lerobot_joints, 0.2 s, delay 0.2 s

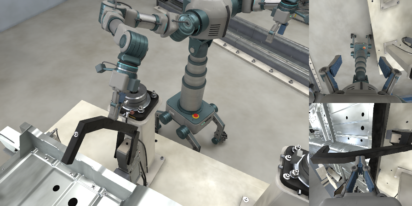R joints 52 120 -43 93 -100 75 -33, 275 -775 1108, 19 -58 -79, -25 75 -61, 0. L joints 106 16 -64 103 -72 115 -86, 381 22 1106, 0 0 -100, 0 -100 0, 96. Torso joints 283. Base. Camera 702 -990 1628, -52 47 -71, 67 74 0
{"right_j1.pos": 52.0, "right_j2.pos": 120.4, "right_j3.pos": -42.8, "right_j4.pos": 93.5, "right_j5.pos": -99.7, "right_j6.pos": 75.0, "right_j7.pos": -32.8, "right_grip.pos": 0, "left_j1.pos": 105.9, "left_j2.pos": 15.6, "left_j3.pos": -64.1, "left_j4.pos": 103.0, "left_j5.pos": -72.3, "left_j6.pos": 115.2, "left_j7.pos": -86.3, "left_grip.pos": 100, "t1.pos": 282.7, "forward.pos": 0.0, "left.pos": 0.0, "turn_left.pos": 0.0}

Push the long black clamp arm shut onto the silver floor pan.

{"right_j1.pos": 51.0, "right_j2.pos": 117.6, "right_j3.pos": -43.8, "right_j4.pos": 88.7, "right_j5.pos": -102.0, "right_j6.pos": 71.4, "right_j7.pos": -34.9, "right_grip.pos": 0, "left_j1.pos": 105.8, "left_j2.pos": 15.9, "left_j3.pos": -64.0, "left_j4.pos": 103.2, "left_j5.pos": -72.2, "left_j6.pos": 115.2, "left_j7.pos": -86.4, "left_grip.pos": 100, "t1.pos": 282.4, "forward.pos": 0.0, "left.pos": 0.5, "turn_left.pos": 0.0}
